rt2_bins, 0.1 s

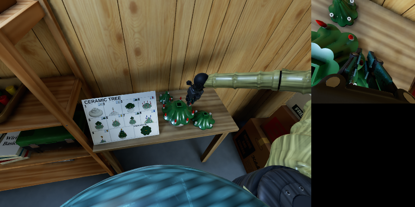R 668 -465 116, 24 -2 -97, -8 -100 0, 18. Base. Head -19 49. Camera 124 -26 847, 62 -21 -76, -32 -95 0

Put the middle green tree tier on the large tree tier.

0 128 128 137 128 128 128 214 128 128 128 128 128
